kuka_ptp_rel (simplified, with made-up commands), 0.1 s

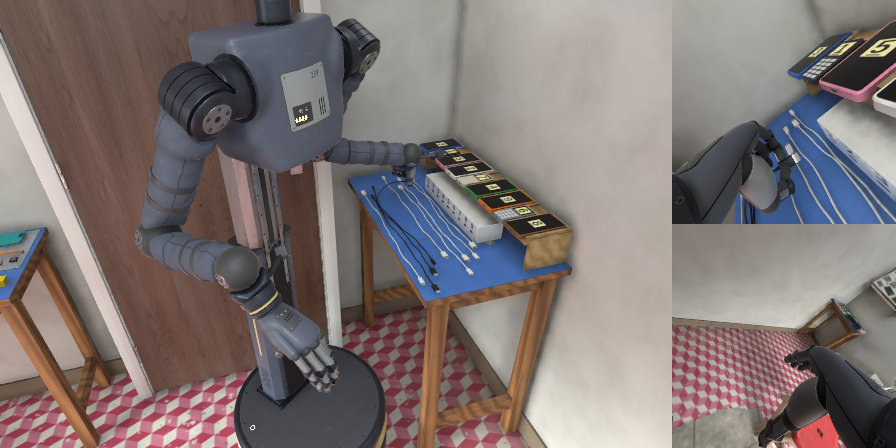R joints -28 13 17 131 29 -71 -14, 339 -301 179, 0 0 -100, 99 17 0, 96, tips 15 -12 123, 21 106 124, 4 106 125, -13 107 122, -28 104 102. L joints -31 0 51 99 -24 -75 96, 15 595 60, -7 17 -98, 70 -70 -17, 1, tips 18 -34 108, 19 -56 107, 6 -45 63, -10 -42 57, -22 -42 51. Torso joints 897. Base. Camera 752 -673 830, -55 64 -54, 78 62 -5

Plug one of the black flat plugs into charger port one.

R: PTP_REL {A1 -0.13, A2 0.02, A3 0.12, A4 0.06, A5 0.14, A6 0.07, A7 -0.05}
L: PTP_REL {A1 2.01, A2 1.41, A3 -0.05, A4 -3.67, A5 -1.12, A6 -0.02, A7 2.23}
L: GRIP(0.0)
L: SET_thumb({thumb_x -0.2, thumb_y -0.2, thumb_z -1.1})
